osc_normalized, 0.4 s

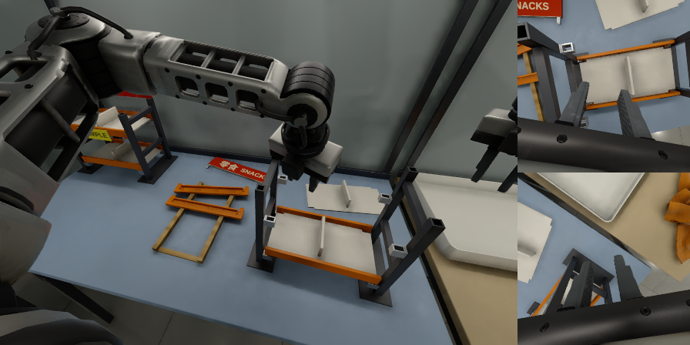R 571 -246 284, 1 -11 -99, -50 -86 9, 28. L 449 86 262, 36 -1 -93, -23 -97 -8, 39. Base. Head 24 39. Camera 118 35 546, 70 32 -63, 41 -91 0

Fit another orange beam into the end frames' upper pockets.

[0.000, 0.000, 0.000, 0.000, 0.000, 0.000, 0.49, -0.012, 0.538, 0.153, 0.064, 0.041, -0.438, 0.17, 0.000, 0.000, 0.000, 0.000, 0.000]
